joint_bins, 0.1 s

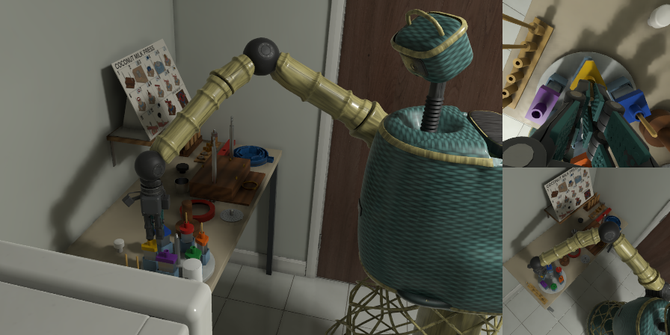R joints 123 5 40 85 135 56 45, 811 53 146, 1 0 -100, 8 -100 0, 5. Torso joints 581. Camera 426 1236 1005, 7 -89 -46, -100 -9 2

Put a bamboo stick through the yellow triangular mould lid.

128 128 128 128 128 128 128 41 128
